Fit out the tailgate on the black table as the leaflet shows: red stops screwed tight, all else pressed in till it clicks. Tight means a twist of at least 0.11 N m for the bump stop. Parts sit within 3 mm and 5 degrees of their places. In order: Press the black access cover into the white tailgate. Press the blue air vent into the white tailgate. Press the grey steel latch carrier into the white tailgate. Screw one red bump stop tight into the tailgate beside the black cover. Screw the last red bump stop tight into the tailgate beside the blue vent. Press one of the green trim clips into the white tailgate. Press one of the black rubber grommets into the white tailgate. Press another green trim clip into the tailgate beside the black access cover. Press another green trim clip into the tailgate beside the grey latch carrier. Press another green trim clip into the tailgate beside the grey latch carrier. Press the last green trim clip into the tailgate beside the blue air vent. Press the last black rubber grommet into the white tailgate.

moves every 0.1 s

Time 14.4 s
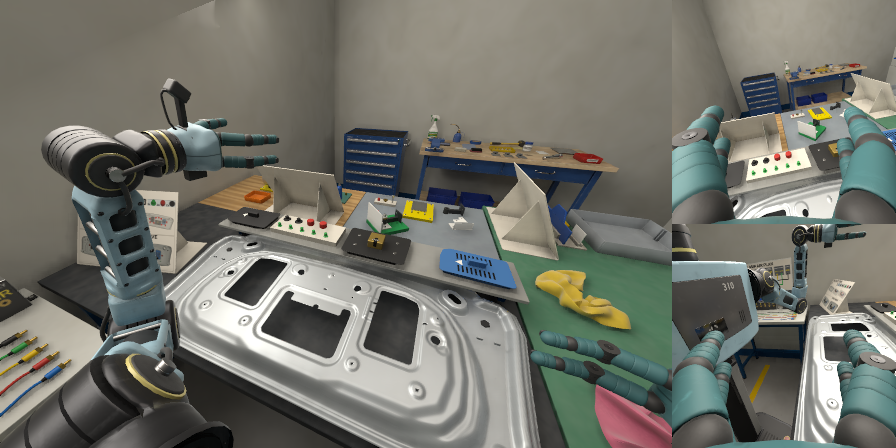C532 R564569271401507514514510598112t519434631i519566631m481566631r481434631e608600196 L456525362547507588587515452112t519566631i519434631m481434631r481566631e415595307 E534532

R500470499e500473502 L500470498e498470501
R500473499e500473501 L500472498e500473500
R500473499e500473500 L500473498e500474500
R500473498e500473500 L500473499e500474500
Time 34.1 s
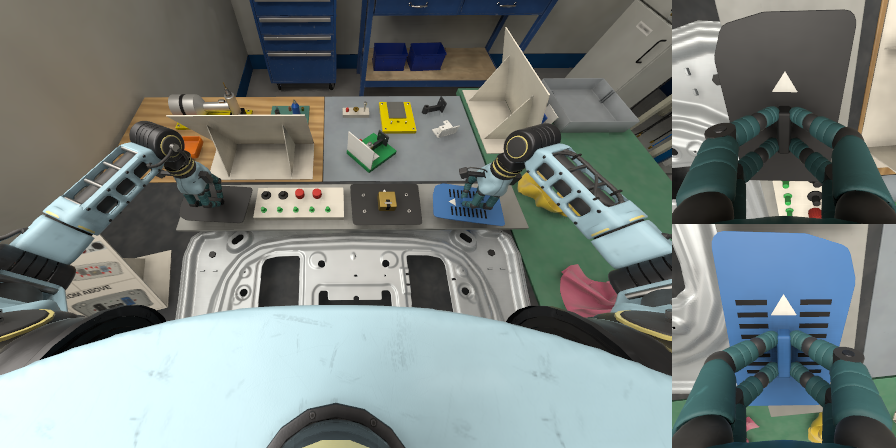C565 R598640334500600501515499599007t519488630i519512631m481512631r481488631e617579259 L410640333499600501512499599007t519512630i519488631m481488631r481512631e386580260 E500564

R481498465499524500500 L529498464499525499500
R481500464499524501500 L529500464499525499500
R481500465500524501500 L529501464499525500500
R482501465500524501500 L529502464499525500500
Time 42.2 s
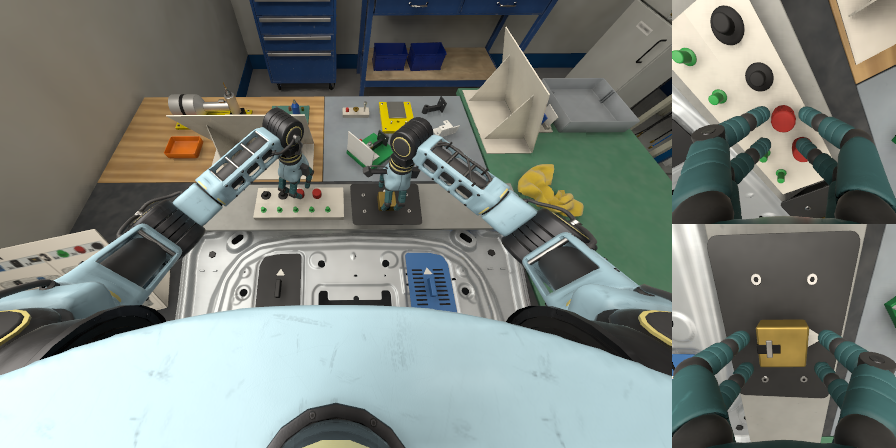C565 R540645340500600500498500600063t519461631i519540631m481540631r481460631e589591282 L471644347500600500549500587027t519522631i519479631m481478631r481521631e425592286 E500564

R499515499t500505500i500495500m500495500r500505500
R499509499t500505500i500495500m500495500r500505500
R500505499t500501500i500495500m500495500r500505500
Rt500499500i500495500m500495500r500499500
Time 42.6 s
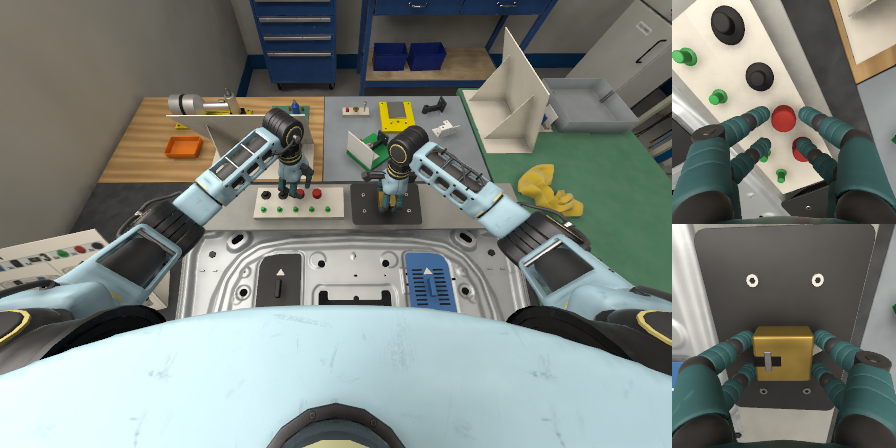C565 R539649341500600500498500600054t519464631i519535631m481535631r481464631e588592281 L471643347500600500549500587027t519522631i519479631m481478631r481521631e425592286 E500564

Rt500501500i500499500m500499500r500501500
Rt500509499i500487498m500487498r500513498
Rt500518497i500475494m500475494r500527494
Rt500524494i500466488m500466488r500535489
R500498499
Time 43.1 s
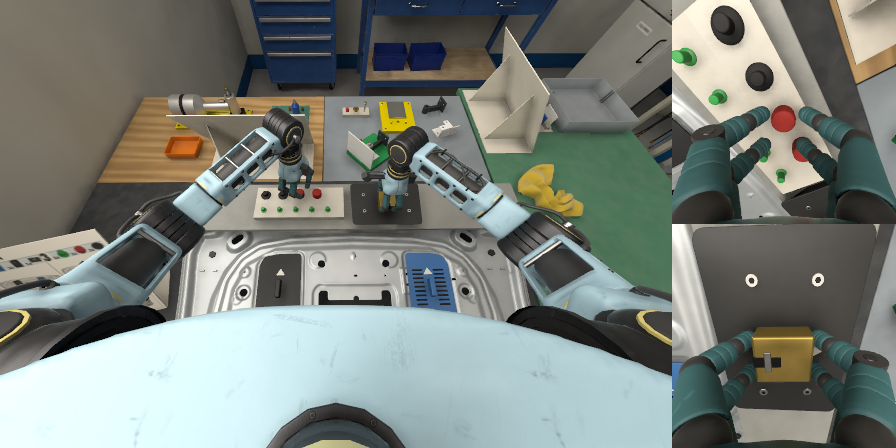C565 R539649341500600500498500600049t519467631i519532631m481532631r481466631e588592281 L471643347500600500549500587027t519522631i519479631m481478631r481521631e425592286 E500564

R500492499
R500482498
R499472496
R497467489e507491504
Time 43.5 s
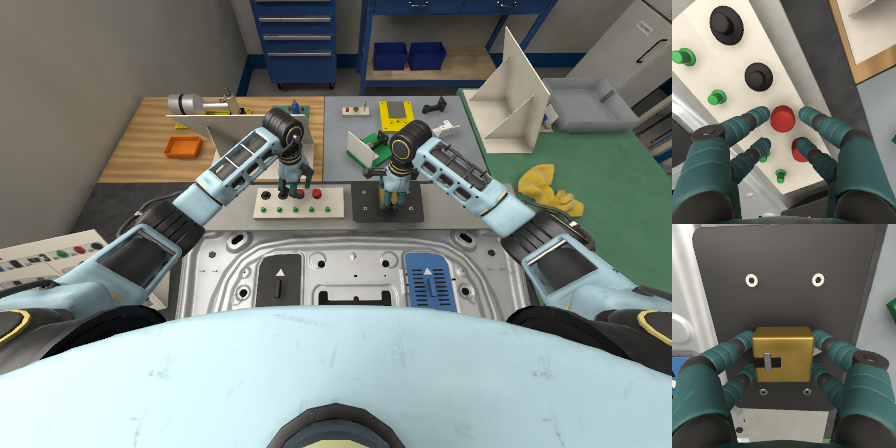C565 R539644340500600500499500600049t519467631i519532631m481532631r481466631e589591281 L471643347500600500549500587027t519522631i519479631m481478631r481521631e424592285 E500564

R491471473
R486478455
R482488440
R480495433
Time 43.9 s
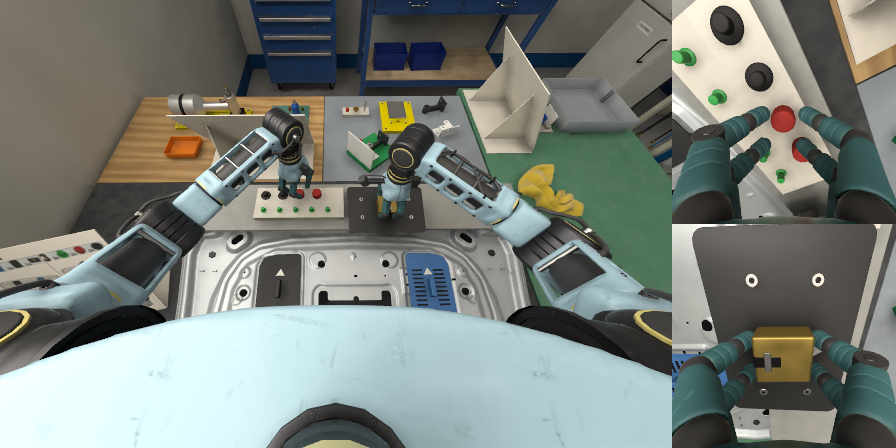C565 R535637326500600501499499600049t519467631i519532631m481532631r481466631e593591278 L471643347500600500549500587027t519522631i519479631m481478631r481521631e425592285 E500564

R479500431
R479503431
R479506432
R479508432
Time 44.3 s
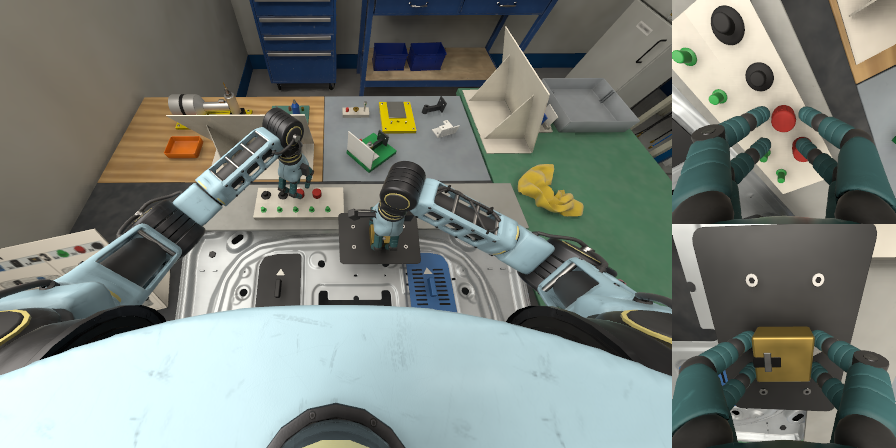C565 R529639304500600501499499600049t519467631i519532631m481532631r481466631e596595270 L471643347500600500549500587027t519522631i519479631m481478631r481521631e425592286 E500564

R479510432
R479510432e496514481
R479510432e493515482
R479510432e490515481
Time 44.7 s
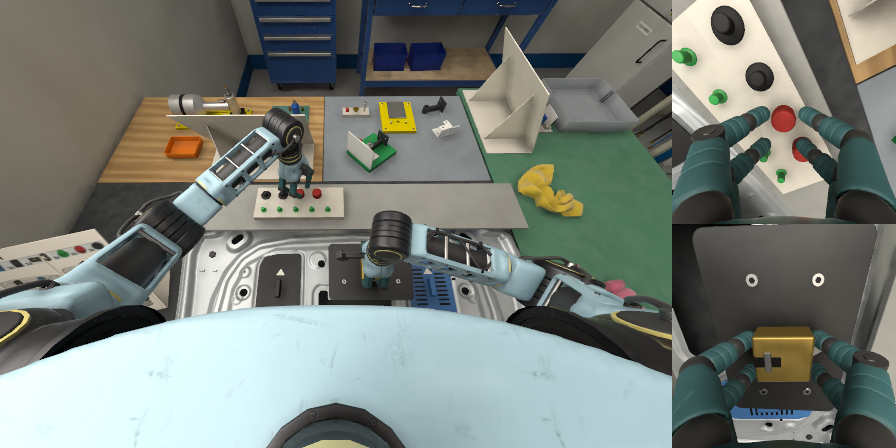C565 R522642282500600501499499600049t519467631i519532631m481532631r481466631e595600264 L471643347500600500549500587027t519522631i519479631m481478631r481521631e425592286 E500564

R480510432e488517480
R480511434
R484515445
R488519459
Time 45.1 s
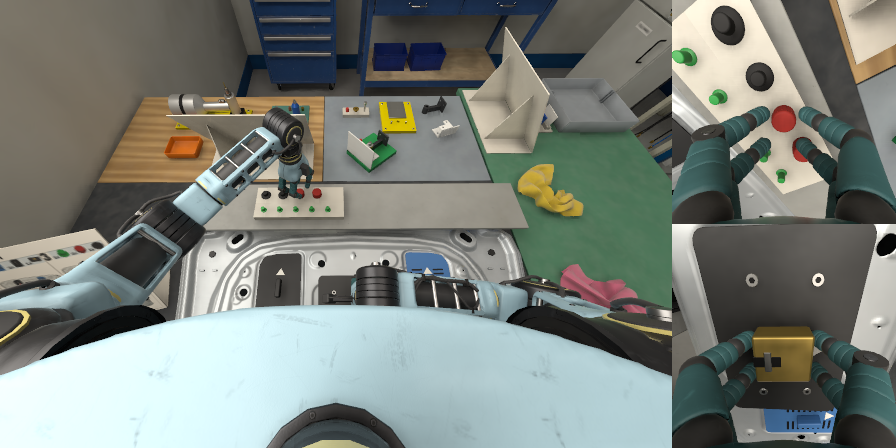C565 R516647261500600501499499600049t519467631i519532631m481532631r481466631e591606257 L471643347500600500549500587027t519522631i519479631m481478631r481521631e425592286 E500564

R493521476
R497519489
R499512497
hold
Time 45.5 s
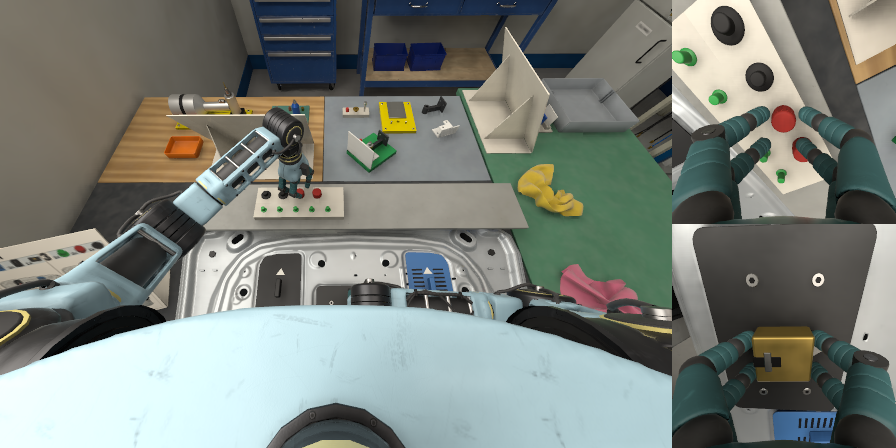C565 R515653257500600500499500600049t519467631i519532631m481532631r481466631e590607253 L471643347500600500549500587027t519522631i519479631m481478631r481521631e425592286 E500564

hold
hold
R500499498
R500500498
R501502497499500501500
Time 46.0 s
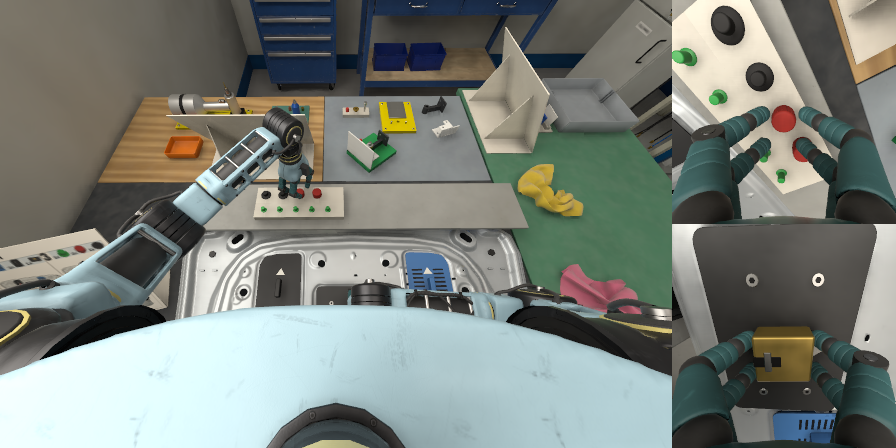C565 R515654257500600500498500600049t519467631i519532631m481532631r481466631e590607253 L471643347500600500549500587027t519522631i519479631m481478631r481521631e425592286 E500564

R501503498
R500505498
R500505499
R500506499
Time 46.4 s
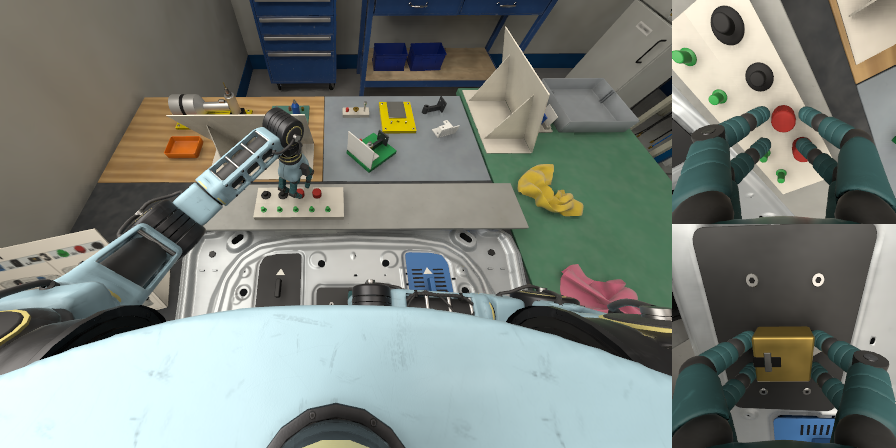C565 R515656257499600499498501600049t519467631i519532631m481532631r481466631e591607253 L471643347500600500549500587027t519522631i519479631m481478631r481521631e425592286 E500564

R500505499
R500506499
R500505499
R500506499
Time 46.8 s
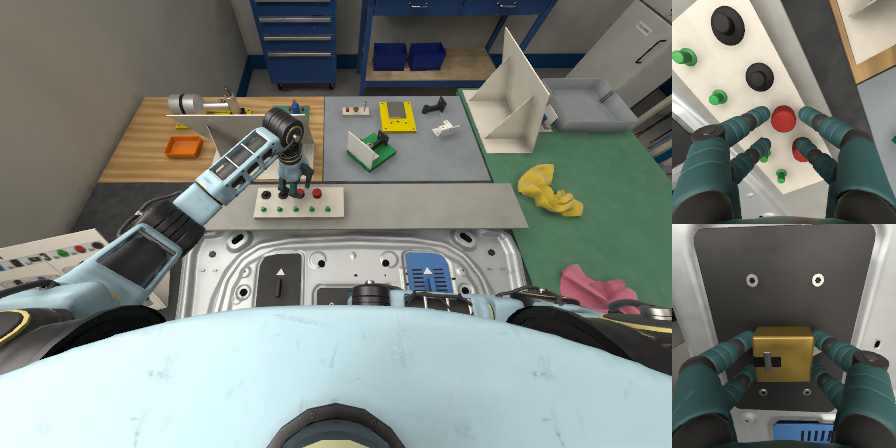C565 R515658257499600499498501600049t519467631i519532631m481532631r481466631e591607252 L471643347500600500549500587027t519522631i519479631m481478631r481521631e425592286 E500564

R500506499
R501506499
hold
hold
hold
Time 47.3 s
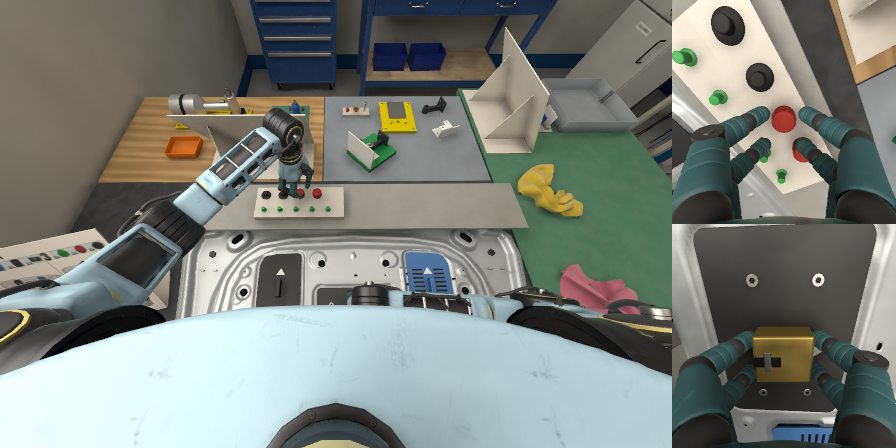C565 R515659257499600500498500600049t519467631i519532631m481532631r481467631e591607252 L471644347500600500549500587027t519522631i519479631m481478631r481521631e425592286 E500564

R501501498t500516497i500474493m500475493r500526494 L500506499500501499500t500495500i500505500m500505500r500495500
R500499498t500506500i500491499m500491499r500509499 L500513499
R500498498t500499500i500501500m500501500r500499500 L500516499t500495500m500505500
Rt500497500i500503500m500503500r500497500 L500513499t500495500i500505500m500505500r500495500
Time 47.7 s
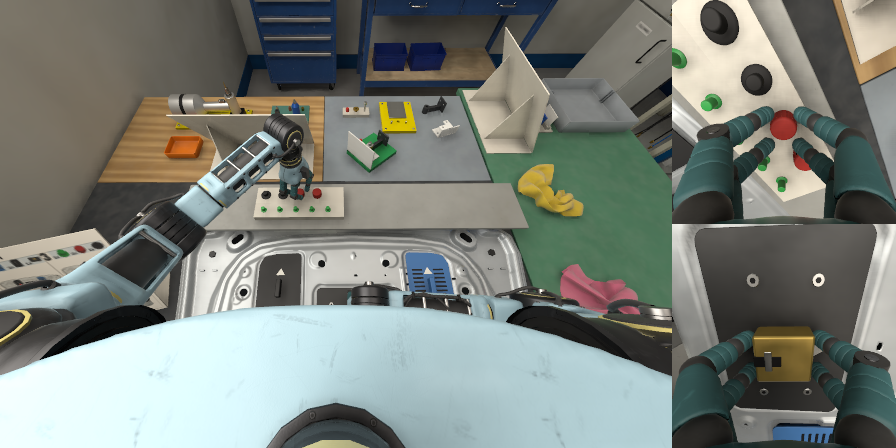C565 R515659257499600500498500600052t519466631i519534631m481534631r481466631e591607252 L471647347500600500549500587018t519517631i519483631m481483631r481517631e425593286 E500564

Rt500495500i500504500m500504500r500495500 L501507499t500495500i500505500m500505500r500495500
Rt500492500i500508500m500508500r500492500 L500504499t500495500m500505500r500495500
Rt500495500r500495500 Lt500495500i500505500m500505500r500495500
Ri500504500m500504500 Lt500495500i500505500m500505500r500495500
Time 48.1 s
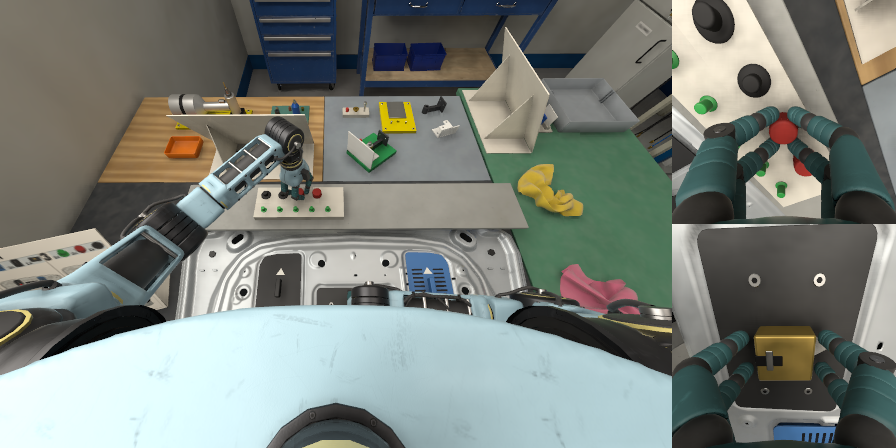C565 R514659257499600499498501600067t519458631i519541631m481541631r481459631e591607252 L471649348500600500549500587005t519510631i519488631m481489631r481511631e425593286 E500564

L500500499t500495500i500505500m500505500r500495500
Lt500499500i500505500m500499500r500501500
Li500505500m500499500r500501500
R500498499 Lt500496498i500504498m500505498r500495498
R500491499 Lt500491496i500510495m500513495r500488495
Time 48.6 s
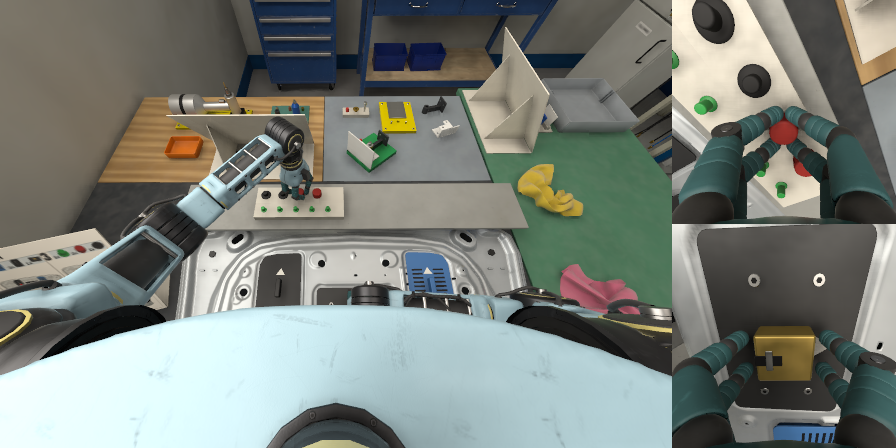C565 R515658257499600499498501600067t519458631i519542631m481542631r481459631e591607252 L471649348500600500549500587000t519508631i519492632m481489631r481510631e426593286 E500564

R500483501 L500499499t500489495i500513493m500516493r500484493
R498475507500498500500e495499511 L500493499
R495472515500495500500e491499518 L500485498
R491475526500491500500 L499475497500499500500
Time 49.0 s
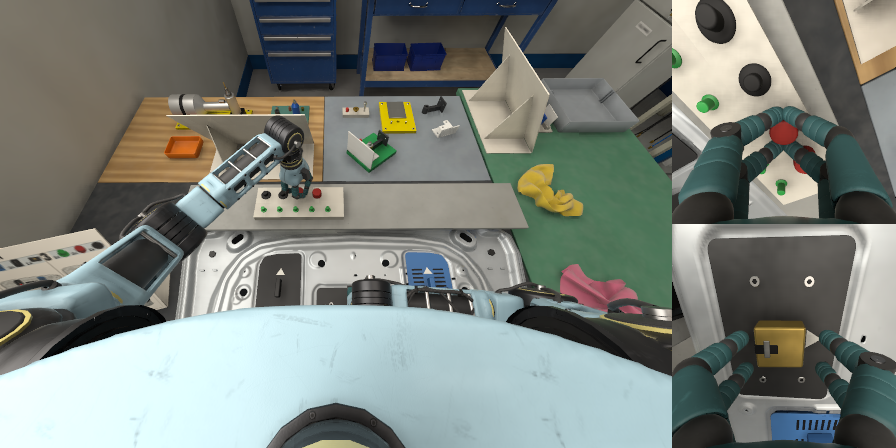C565 R514652259499600499497501600067t519458631i519542631m481542631r481459631e590607255 L471647347500600500549500587000t519505630i519493631m481493630r481506630e425593286 E500564

R488482535500488499500 L496470494500498500500i500513493
R486489541500486499500 L487472484500493500500t499491496i500514493m500514493r500487493e479496495
R485493543500485500500 L477479472500488500500t499490495i500516492m500515492r500485492e467500485
R485494544501485500500 L468489459500484500500t499489495i500517491m500517491r500483491
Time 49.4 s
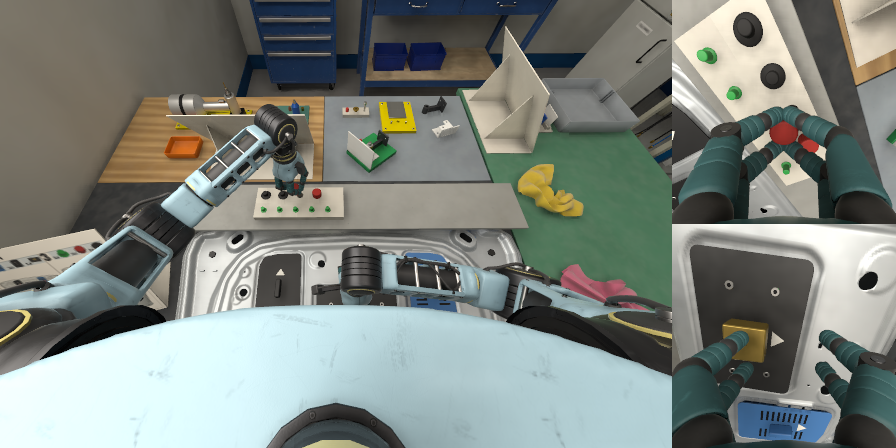C565 R510647271499600499482501598067t519458631i519542631m481542631r481459631e584606264 L467639343501600501544499590000t519505630i519493630m481494630r481506630e419592284 E500564

R485495544501485500500 L463498452499481500500
R485495544501485500500 L461508449499480500500
R485495544500485500500 L461515450499479500500
R486495544500485501500 L462521451499480500500
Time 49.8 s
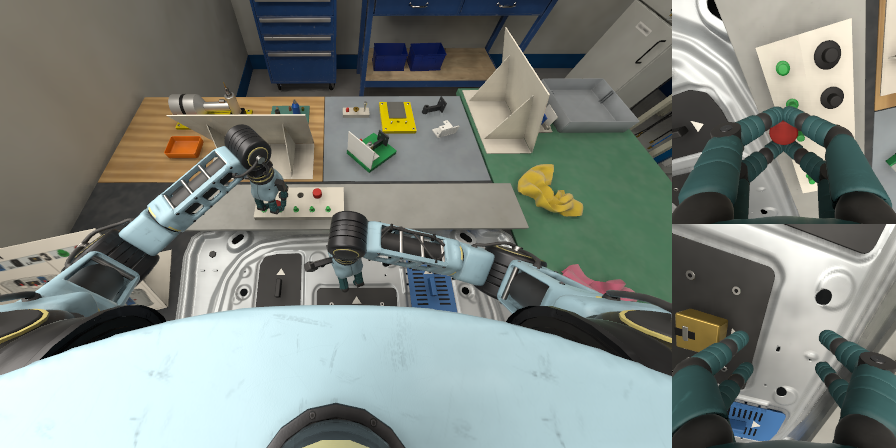C565 R505645287500600499464501593067t519458631i519542631m481542631r481459631e579603273 L456640328501600501523498597000t519505630i519493630m481494630r481506630e404594271 E500564

R486495544501486500500 L464524454499480500500
R486495544501486500500 L470526460498483501500
R486495544501485500500 L477525469499487501500
R486495544501485501500 L486522481499492501500
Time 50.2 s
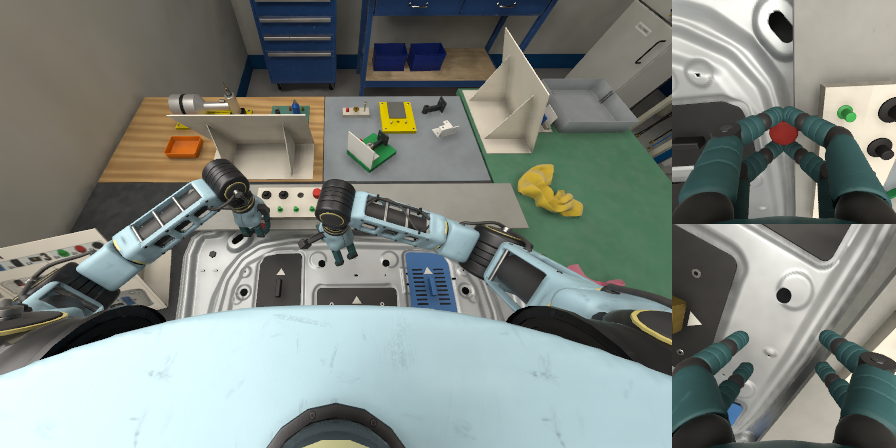C565 R500644302501600499449501586067t519458631i519542631m481542631r481459631e572599281 L445648314500600501502499600000t519505630i519493630m481494630r481506630e394593257 E500564

R487495545501485501500 L494518490499493500500
R487495545501485501500 L499511496499479500500
R487495545501485501500 L501505499500462500500
R487495544501485500500 L501501499500448500500
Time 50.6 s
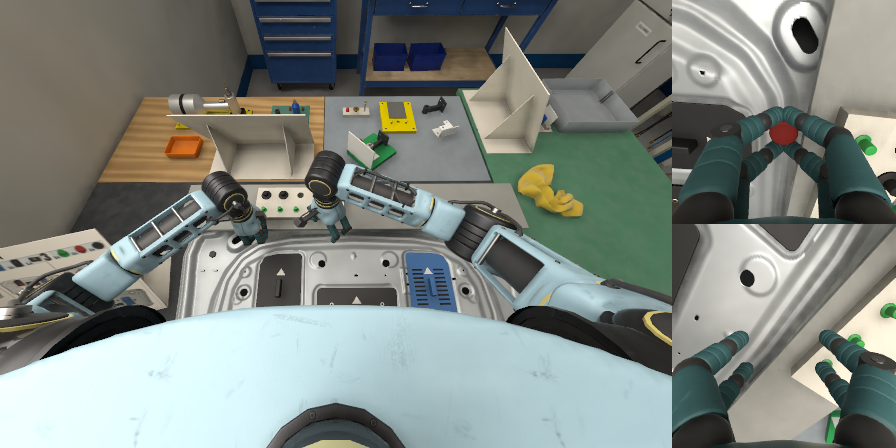C565 R495643317500600499435501576067t519458631i519542631m481542631r481459631e565594288 L443653312500600500481500598000t519505630i519493630m481494630r481506630e394594253 E500564

R487494543501485500500 L501500498500442500500e514517489
R487494543501485500500 L501500498500440500500
R486495544501485501500 L501500499500440501500
R487496544501485501500 L501500499500440501500e511511495
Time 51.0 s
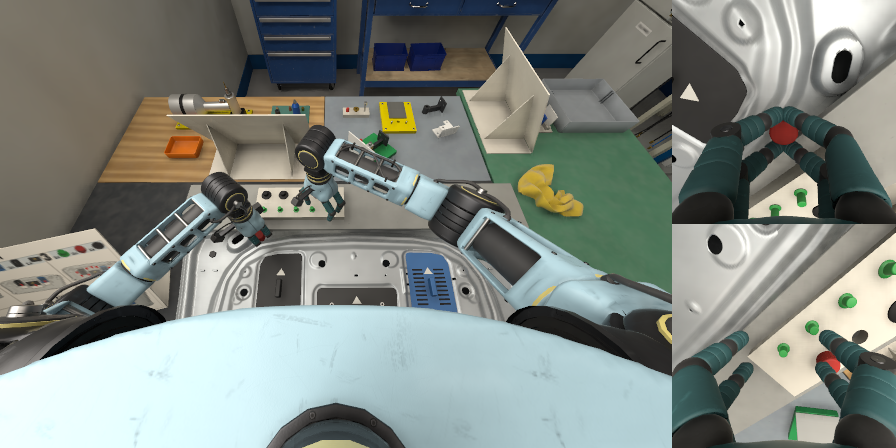C565 R490641332501600498422502563067t519458631i519542631m481542631r481459631e555587293 L443653312501600500424500565000t519505630i519493630m481494630r481506630e399600249 E500564

R487497543502486501500 L501499499500440501500e505505499
R489499536502488501500 L501499499500440500500e500499502
R492502527502491500500 L501499499500440500500e500499502
R496506515 L501499499500440500500
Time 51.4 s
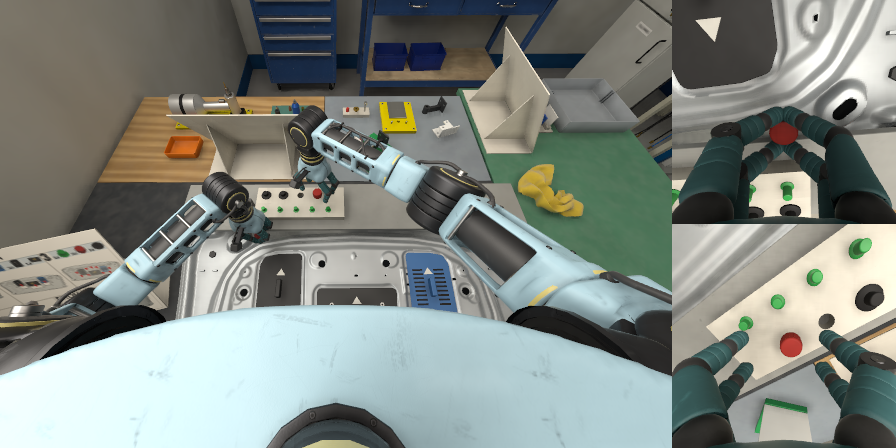C565 R485641345500600499414501551067t519458631i519542631m481542631r481459631e543579296 L443653312500600500400500500000t519505630i519493630m481494630r481506630e400601249 E500564

R499508506 L501499498500443500500
R501507501 L501499498500459500500
hold
hold
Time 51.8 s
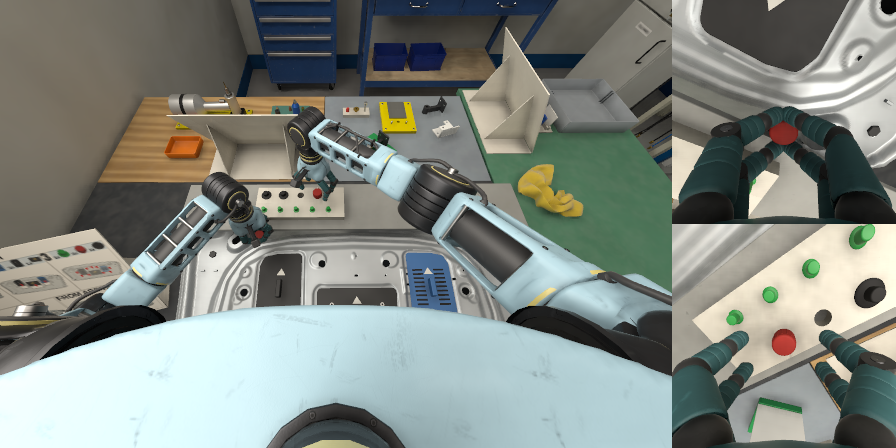C565 R485643347501600500413501549067t519458631i519542631m481542631r481459631e540578295 L443653312500600500413500450000t519505630i519493630m481494630r481506630e403604247 E500564

R501500498
hold
hold
hold
